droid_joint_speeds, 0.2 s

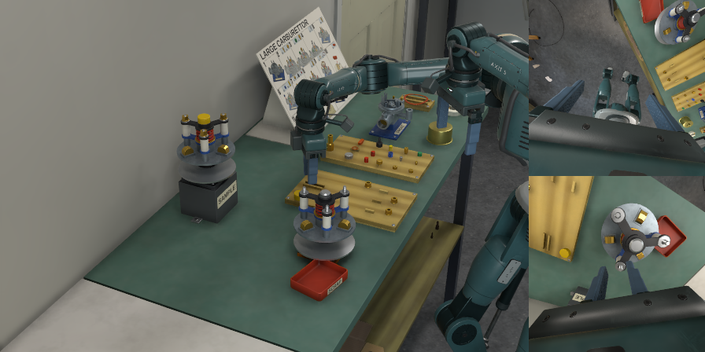R joints 83 26 -70 71 -101 103 50, 564 -159 198, 0 1 -100, 12 99 1, 34. L joints 133 32 -95 107 130 -97 76, 340 93 393, 0 0 -100, 0 -100 0, 110. Torso joints 432. Base. Camera 1136 1393 1198, -24 -82 -52, -96 29 -2

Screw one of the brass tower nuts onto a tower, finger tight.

[0.13, 0.37, -0.29, 0.66, 0.36, -0.11, -0.93, 0.70, 0.00, 0.00, 0.00, 0.00, 0.00, 0.00, 0.00, 0.00, 0.000, 0.000, 0.000, 0.00]
